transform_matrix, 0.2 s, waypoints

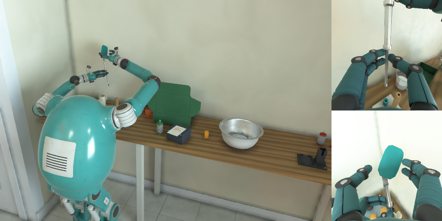R 639 187 442, 47 88 9, 88 -47 -6, 67, tips 0 -42 146, 12 42 146, -12 42 146. L 632 193 296, 82 -58 6, -58 -81 12, 3, tips 0 11 145, 12 -10 146, -12 -9 146. Base. Camera -1167 -846 1027, 85 27 -45, 32 -95 3
right matrix: 0.012 0.882 0.472 0.639 -0.109 -0.468 0.877 0.187 0.994 -0.062 0.091 0.442; gripper: 0.067; thumb: 0.000 -0.042 0.146; index: 0.012 0.042 0.146; middle: -0.012 0.042 0.146
left matrix: 0.024 -0.578 0.816 0.632 0.135 -0.807 -0.575 0.193 0.990 0.124 0.059 0.296; gripper: 0.003; thumb: 0.000 0.011 0.145; index: 0.012 -0.010 0.146; middle: -0.012 -0.009 0.146
base: 0.000 0.000 0.000

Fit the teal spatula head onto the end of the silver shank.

right matrix: 0.045 0.882 0.469 0.636 -0.073 -0.466 0.882 0.184 0.996 -0.073 0.043 0.436; thumb: 0.000 -0.043 0.146; index: 0.012 0.042 0.147
left matrix: -0.031 -0.591 0.806 0.635 0.141 -0.801 -0.582 0.188 0.990 0.096 0.108 0.290; gripper: 0.000; thumb: 0.000 -0.001 0.140; index: 0.012 0.000 0.143; middle: -0.012 -0.002 0.143
